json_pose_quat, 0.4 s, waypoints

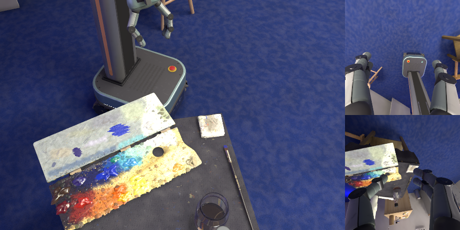R 329 -449 998, 36 -16 -92, 66 74 13, 55, tips 0 -41 146, 12 31 147, -12 31 147. L 544 237 1010, 0 0 -100, 0 -100 0, 126, tips 0 75 145, 12 -74 147, -12 -74 147. Camera 655 -1098 1621, -22 54 -81, 92 40 2
{"right": {"position": [0.329, -0.449, 0.998], "rotation": [0.201, 0.361, 0.911, -0.009], "gripper": 0.055, "thumb": [0.000, -0.041, 0.146], "index": [0.012, 0.031, 0.147], "middle": [-0.012, 0.031, 0.147]}, "left": {"position": [0.544, 0.237, 1.010], "rotation": [0.001, -1.000, 0.000, 0.001], "gripper": 0.126, "thumb": [0.000, 0.075, 0.145], "index": [0.012, -0.074, 0.147], "middle": [-0.012, -0.074, 0.147]}}

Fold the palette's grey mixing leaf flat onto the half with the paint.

{"right": {"position": [0.329, -0.450, 0.998], "rotation": [0.268, 0.469, 0.841, 0.010], "gripper": 0.038, "thumb": [0.000, -0.031, 0.146], "index": [0.012, 0.029, 0.147], "middle": [-0.012, 0.029, 0.147]}, "left": {"position": [0.545, 0.237, 1.010], "rotation": [0.001, -1.000, 0.000, 0.000]}}
